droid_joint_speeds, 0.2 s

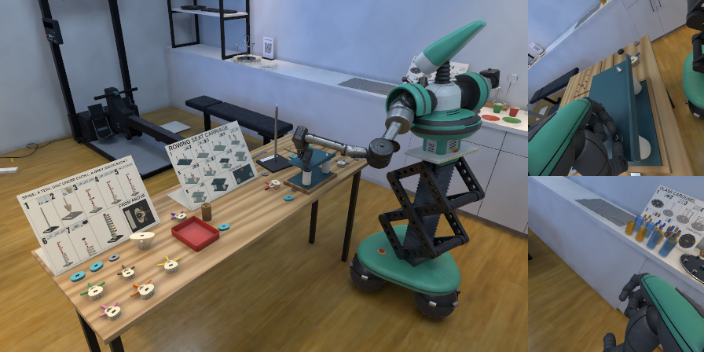R joints 116 78 -118 116 -134 63 -71, 546 -363 169, 27 22 -94, 64 -77 1, 34, tips 16 13 110, 15 80 110, 6 44 74, -10 40 66, -21 39 60. L joints -42 49 66 91 103 -93 -82, 235 585 123, -1 0 -100, -66 75 0, 5, tips 17 -32 106, 18 -62 108, 6 -43 73, -10 -40 65, -22 -39 59. Torso joints 212. Base. Camera -1009 1512 940, 76 -43 -49, -49 -87 1

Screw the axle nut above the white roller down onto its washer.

[0.00, 0.00, 0.00, 0.00, 0.00, 0.00, 0.00, 0.65, 0.000, 0.000, 0.000, 0.000, 0.000, 0.000, 0.000, 0.000, 0.000, 0.000, 0.000, 0.000, 0.000, 0.000, 0.000, 0.01, -0.22, 0.08, 0.20, -0.13, 0.22, 0.38, 1.00, 0.001, -0.019, -0.008, 0.001, 0.018, -0.007, 0.000, 0.000, 0.000, 0.000, 0.000, 0.000, 0.000, 0.000, 0.000, 0.000, 0.000, 0.000, 0.00]
